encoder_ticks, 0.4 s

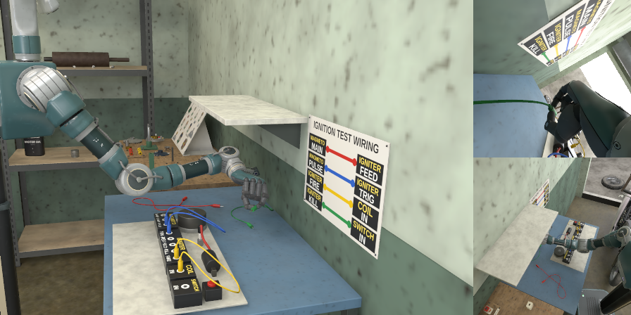R joints 34 17 -3 64 -56 -97 62, 545 -487 109, -32 -52 -79, 15 -86 49, 2, tips 18 34 106, 18 58 108, 7 45 62, -10 43 56, -22 42 51. Torso joints 755. Base. Camera -232 -1448 584, 57 78 -25, 81 -59 2
2431,2236,2018,2775,1412,939,2758,2,18,34,106,18,58,108,7,45,62,-10,43,56,-22,42,51,755,0,0,2048

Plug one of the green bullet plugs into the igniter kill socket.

2319,2258,2053,2950,1354,882,2866,0,19,45,101,21,48,102,7,45,62,-11,42,56,-21,41,51,755,0,0,2048
